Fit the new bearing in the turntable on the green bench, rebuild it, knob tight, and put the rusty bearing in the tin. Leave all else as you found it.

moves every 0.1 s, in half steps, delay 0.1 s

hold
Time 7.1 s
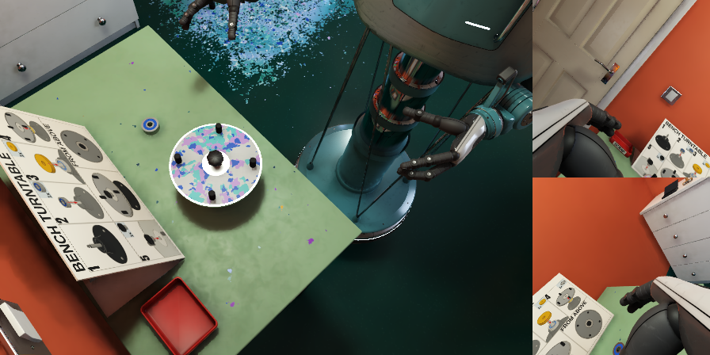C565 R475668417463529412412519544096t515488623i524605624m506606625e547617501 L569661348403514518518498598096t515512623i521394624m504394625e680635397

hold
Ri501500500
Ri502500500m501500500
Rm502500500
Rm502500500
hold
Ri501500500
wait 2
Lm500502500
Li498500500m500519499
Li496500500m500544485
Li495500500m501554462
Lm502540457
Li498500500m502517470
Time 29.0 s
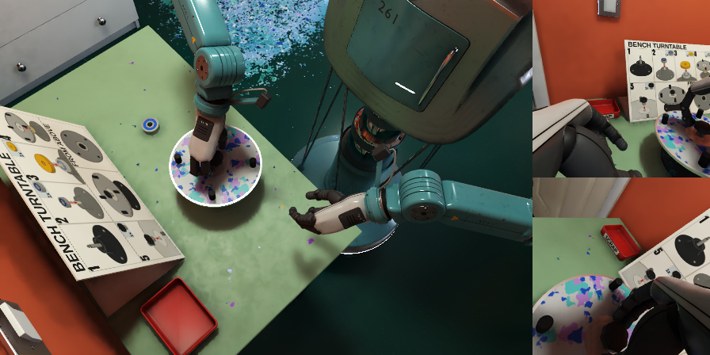C565 R479695354511598515443518420042t515518624i523575625m506575625e465623434 L524687326450571550571500570017t515476624i515431625m506457574e638657309

R499500502503622499500
R498500504501622498500e529536443
R500502504501622498500t501502500i500499500m500498500
R502502505501622498500t501505500i500496500m500495500
R504502505502616496500e535532453
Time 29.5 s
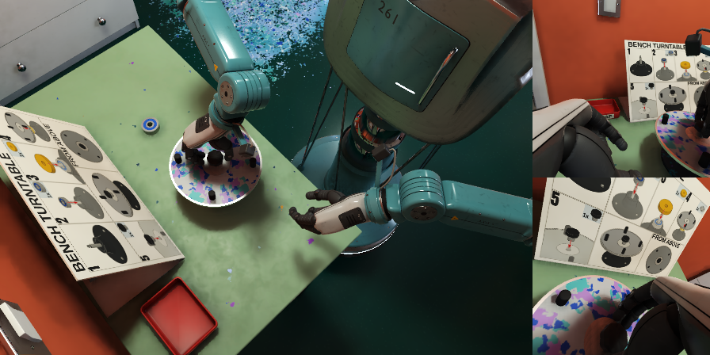C565 R479694354520598496403520515042t515518624i523575625m506575625e472633421 L524687326450571550571500570017t515476624i515431625m506457574e638657309

R504500505503576499500t500505500i500496500m500495500
R502500501503530499500t500504500i500496500m500495500
Rt500499500m500495500
R500500500500500500500i500496500m501500500
Ri500496500m500501500
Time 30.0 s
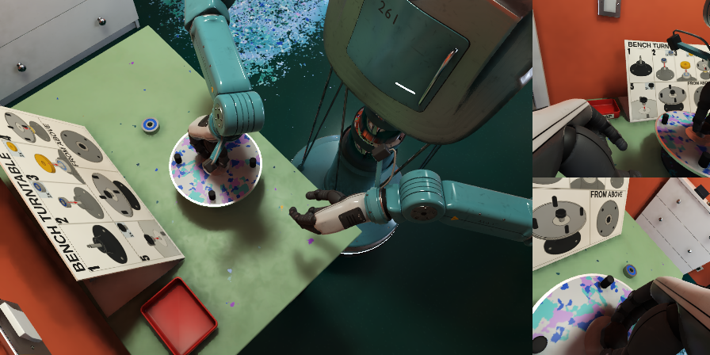C565 R479695354516598486427521565031t515522624i523569625m506568626e477637415 L524687326450571550571500570017t515476624i515431625m506457574e638657309

Rt500503500i501500500m500498499
Rt501510498i500497499m500494498
Rt501512498i499496499m500493498
R498500499500476500500t501514497i499494499m500493498
R497500496500430500500
R497500496500396500500t500512497e467468539
R500500496498382499500
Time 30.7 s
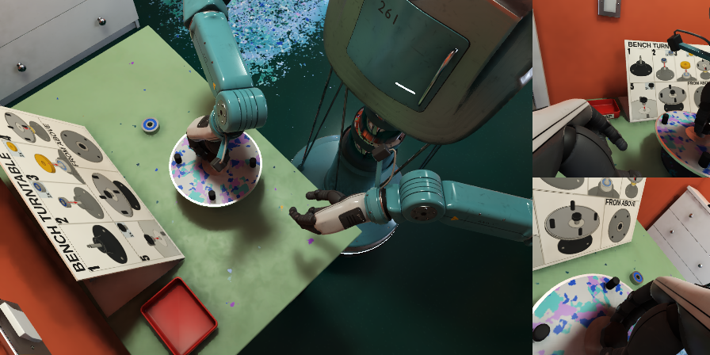C565 R479695354518598490414521547028t516524624i524567625m507567625e475636417 L524687326450571550571500570017t515476624i515431625m506457574e638657309

R500500496498380499500
R502500496501378498500e470462552
R502500496501378498500
R504500497501380498500t500514497i499493498m499492497e477458542
R505500498499380497500t500516496i499492498m499491497
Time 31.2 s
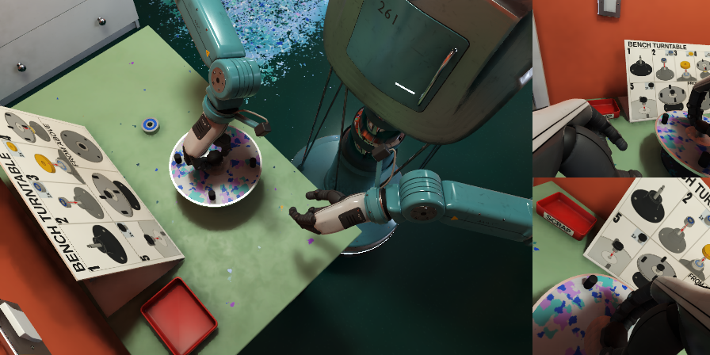C565 R479695354517598512419521445028t516524624i524567625m507567625e467626430 L524687326450571550571500570017t515476624i515431625m506457574e638658309

R504500500499382497500t501518495i499491497m499490496
R505500503499388497500e487458502
R504500502500398500500
R504500502500404500500t500517496
R503500504501406498500
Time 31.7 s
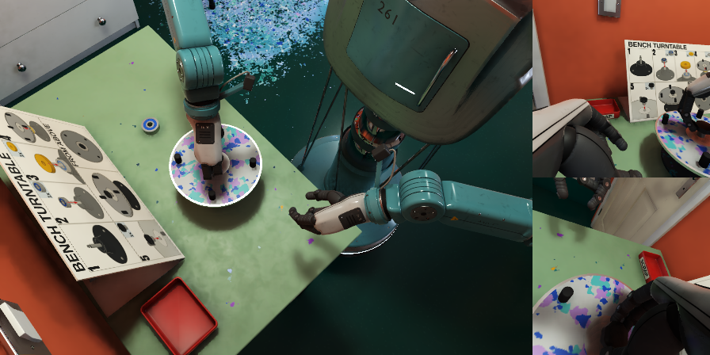C565 R479695354498598520507520402027t516525624i524568625m506567625e463616433 L524687325450571550571500570017t515476624i515431625m506457574e638657309

R503500504503406499500
R503500504503402499500
R502500505503390499500
R502500505503382499500e515510442
R501500507503380499500
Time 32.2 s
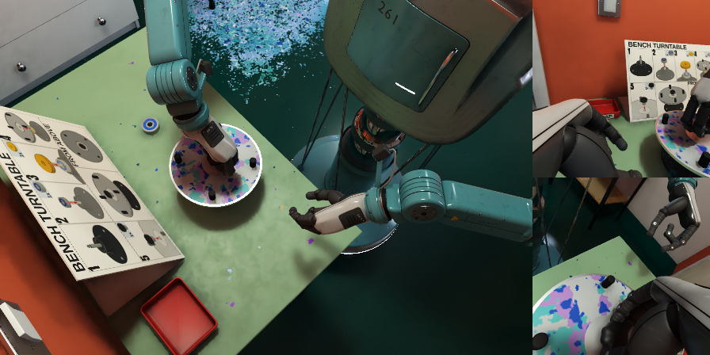C565 R480694354482598511581521446027t516525624i524568625m505567625e464617425 L524687326450571550571500570017t515476624i515431625m506457574e638657309

R499500506502378501500
R499500506502378501500e524496435
R497500505502378501500t500516496m501490497
R495500504502378501500t500511498i499494499m501493498
R495500504502380501500e516486458
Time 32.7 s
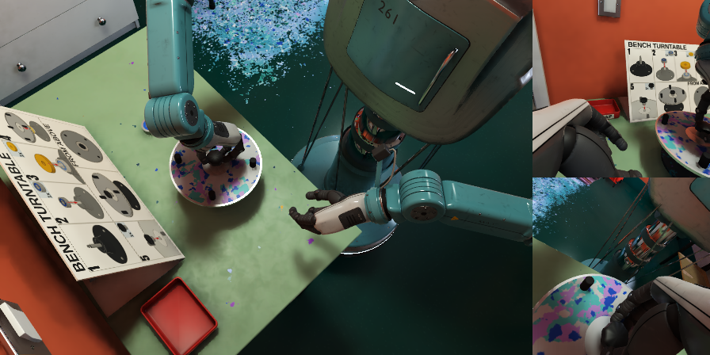C565 R480694354482598489585521549027t515525624i524567625m506567625e470617409 L524687325450571550571500570017t515476624i515431625m506457574e638657309

R495500502500380500500
R495500502500394500500t501508498i499496499m500495498
R497500501500438500500t500502500i500499500m500499500
Rt500499500i500501500m500501500
R500500500499498502500t500499500i500502500m500502500
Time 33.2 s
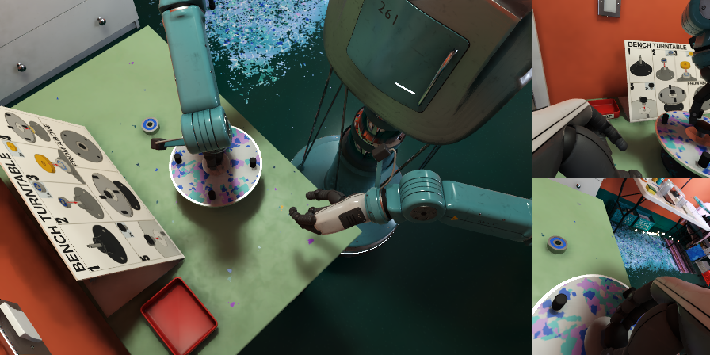C565 R479694354498598480512521597029t514523624i524567625m506567625e472614403 L524687326450571550571500570017t515476624i515431625m506457574e638657309

Rt500499500i500503500m500502500
Rt500498500i500503500m500503500
Rt501495500i500505500m500507500
Rt501496500m500506500
Rt501498500i500503500
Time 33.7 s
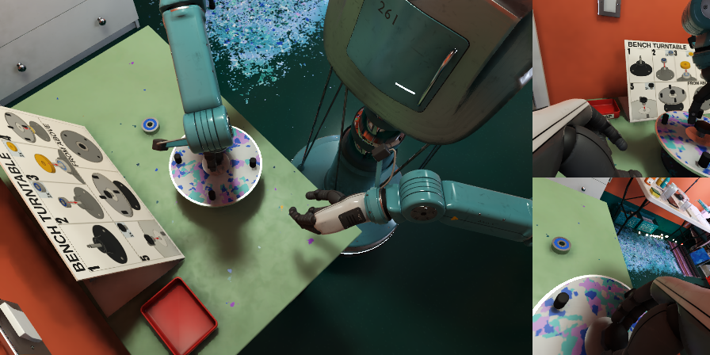C565 R479694354498598479511521597037t514520625i524572625m506572625e472614403 L524687326450571550571500570017t515476624i515431625m506457574e638657309

Ri500502500m500501500
hold
hold
R501500498500548500500e499502502
R504500497500598500500
R504500497501620498500
